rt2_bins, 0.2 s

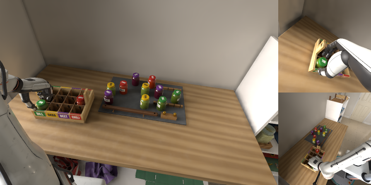R 507 315 99, 1 -1 -100, 97 -23 1, 61, tips 22 25 177, 34 107 178, 9 107 178, -14 58 90, -30 56 82. Base. Camera -43 -206 743, 74 2 -67, 9 -99 7

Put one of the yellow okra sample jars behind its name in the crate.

0 128 128 132 128 128 128 141 128 128 128 128 128 128 128 128 128 128 127 130 127 128 129 128 128 128
